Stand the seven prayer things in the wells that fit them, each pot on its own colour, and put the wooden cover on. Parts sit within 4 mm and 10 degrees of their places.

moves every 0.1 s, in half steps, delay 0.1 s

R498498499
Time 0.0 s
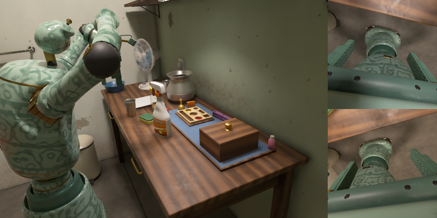C523 R449560465500600500536500407110e458526397 L419573521500600500537500407110e390516588

R498494499 L498494499
R496480499e496484499 L496480499e483470493
R494464498501500498500e490468499 L494464498501500498500e473448487
R492450498e484454497 L492450498e469438486
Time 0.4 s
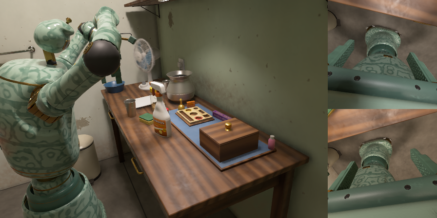C523 R449559465500600500536500407110e458525397 L419571521500600500537500407110e389514587

R496444499e482450498 L494444498e471440484
R500448500e482450498 L502446501e477444486
R502452501e484452499 L502452501e483450488
R500456500e486456498 L501458498e486454491
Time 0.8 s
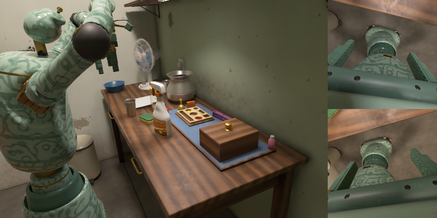C523 R448546465500600500536500407110e454515397 L418559521501600500537500407110e382501584

R500458500e486456498 L500458500e486454491
R500458500e486454498 L500458500e486454491
R502464501e488456498 L500462500e488456492
R502476501e492468498 L502476501e494464494
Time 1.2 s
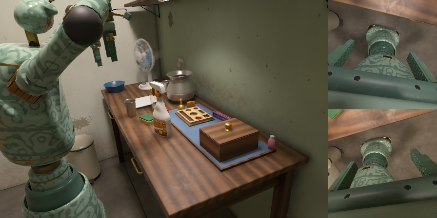C523 R449537465500600500536500407110e451505397 L418550521501600500537500407110e379491582

R504492501499500502500e498484499 L504492501499500502500e499482496
hold
hold
hold
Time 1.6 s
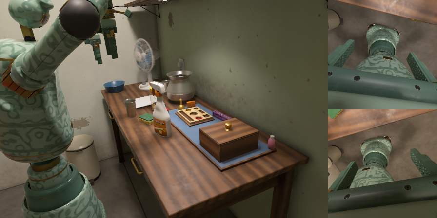C523 R450536465499600500536500407110e450501396 L419548521500600500537500407110e379487581

hold
hold
R497500501
R497502503504500501500
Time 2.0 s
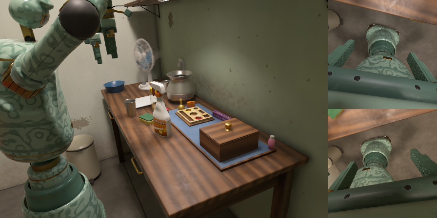C523 R449536465500600500536500407110e450501396 L419548521500600500537500407110e379487581

R496502505506498502500
R496504505507496504500e499504491
R495506509510496507500e495502488
R492508512514496509500e497506484
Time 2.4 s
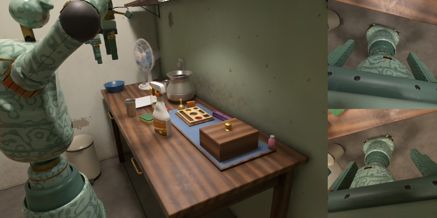C523 R449537466497600504537505407110e450502396 L419548521500600500537500407110e379487581

R489508515515496511500e499510483
R486508517518496514500e500514481
R484508522522498516500e499516479
R483506526528500517500e497516478
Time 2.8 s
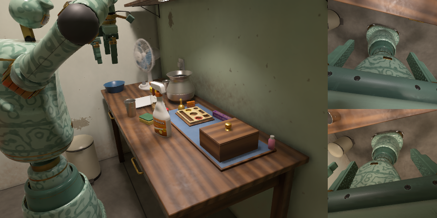C523 R446539470488598517539520410110e450503392 L419548521500600500537500407110e379487581

R479502531531502521500e496518473
R476494534534504524500e496520473
R476488536538506527500e495522471
R479480539541510530500e493524468
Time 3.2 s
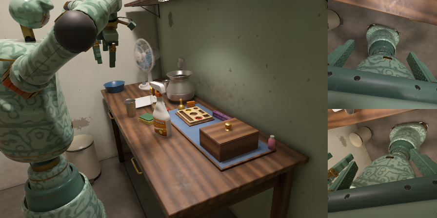C523 R442539477474588539532546417110e449507387 L419548521500600500537500407110e379487581

R482472543544516533500e491524468
R488462542545522538500e491528468
R500450540546528540500e486526464
R514442536547532544500e486530464
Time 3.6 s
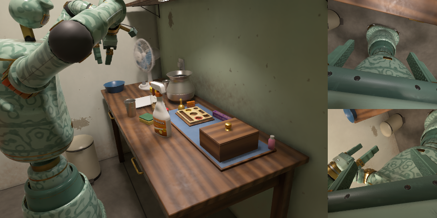C523 R439532486462563567507575434110e448512381 L419548521500600500537500407110e379487581

R530434531548538547500e484530463
R551434523549546551500e484534465
R572436511546552553500e481536462
R592446496543556556500e478534464
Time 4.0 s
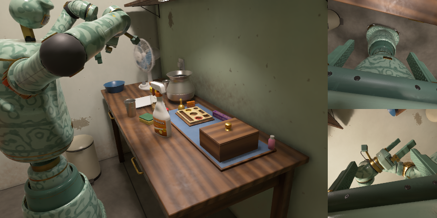C523 R445521491468528591468587462110e444518374 L419548521500600500537500407110e379487581

R609460481540560557500e476530465
R624478462535566560500
R632502442530568562500
R636530424525572565500
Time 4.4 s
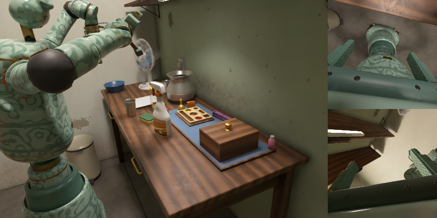C523 R468512488507494600428569509110e440525366 L419548521500600500537500407110e379487581

R633560406519574565500e468530469
R619588391514574568500
R600616379507572570500
R577632365505572571500
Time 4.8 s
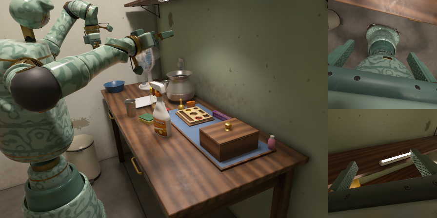C523 R495524468560497580423526558110e433532359 L419548521500600500537500407110e379487581

R555650350503574575500
R531664333509580583500
R506666319518586588500
R482656307530594590500
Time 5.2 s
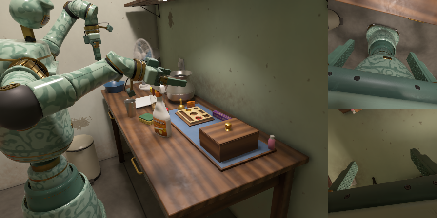C523 R507555437585535540462488592110e424539353 L419548521500600500537500407110e379487581

R461638307542604585500
R448614317548610572500e450510480
R441584338546610559500e451498484 Le498496499
R435562355543608548500e455496483
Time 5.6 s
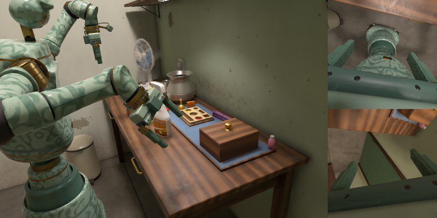C523 R498587393560580498555461574110e412543348 L419548521500600500537500407110e379487581

R432544371540604540500e458494488 Le498498499
R434530386536600533500e459488491
R434518397531596527500e462486494
R436506410526588523500e468484494
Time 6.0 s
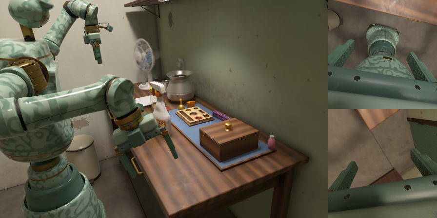C523 R486595370533594490594469513110e402542346 L419548521500600500537500407110e378486581

R441500422520582521500e470484497 Le501502503
R446492434518574516500
R447492443516566516500
R457486452513558513500
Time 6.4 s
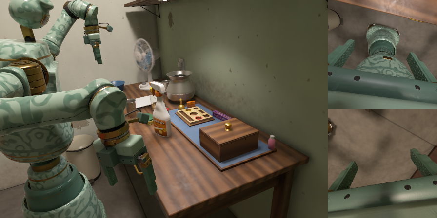C523 R471595351511599493583487446110e395539345 L419548521500600500537500407110e379487581

R460486460510550509500
R467484466508544509500
R473486474506536506500
R479490481504528506500
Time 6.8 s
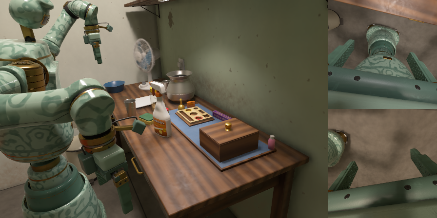C523 R464592344503600497562496422110e391535345 L419548521500600500537500407110e379487581

R485492487505520504500
R490494491503512503500
R495496496
hold
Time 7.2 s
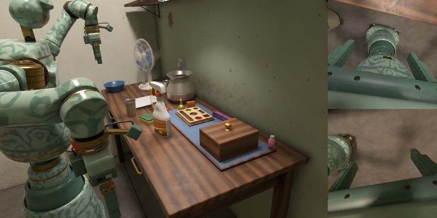C523 R460590341500600500548500412110e389533345 L419548521500600500537500407110e379487581

hold
hold
B501499503
B502496510
B504491521
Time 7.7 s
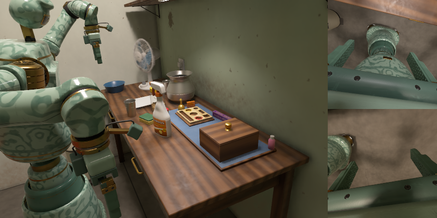C523 R461590341500600500549500413110e390533345 L419548521500600500537500407110e378487581

B507487532
B509483542
B511480551
B513476560
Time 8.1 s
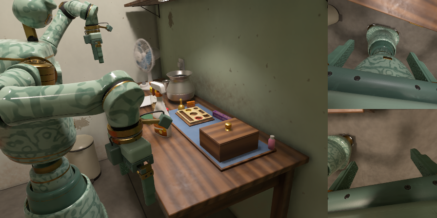C523 R479590350500600500558500418110e405533345 L418548524500600500547500412110e373487580

B515474567
B516472571
B518470576
B519468580
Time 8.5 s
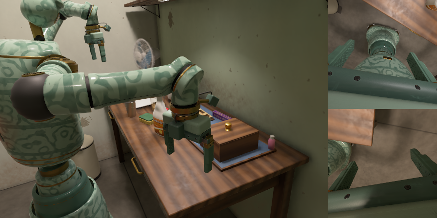C523 R511590371500600500573500432110e438533351 L417548530500600500564500423110e362487575

B519468581
B518468581
R498498499 B518469579
B517470576
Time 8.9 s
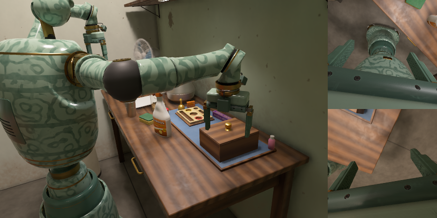C523 R544590404500600500587500451110e477533367 L414548536500600500580500440110e349487567

B516472571
B515474566
B514477559
B511480550
